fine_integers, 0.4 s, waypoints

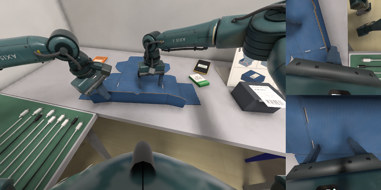R 534 -36 15, 1 0 -100, -17 98 0, 90. L 409 143 62, 10 -24 -96, -83 52 -22, 0. Base. Head 0 45. Camera 108 0 365, 71 0 -71, 0 -100 0
53381,-3623,1474,-2720,31177,27,8995,40862,14335,6195,14731,-27140,4165,0,0,0,0,0,7859

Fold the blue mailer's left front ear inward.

52912,-3722,-715,-2745,31413,51,9012,41067,14282,5198,8982,-30256,1753,38,-3,1,1,3,7858
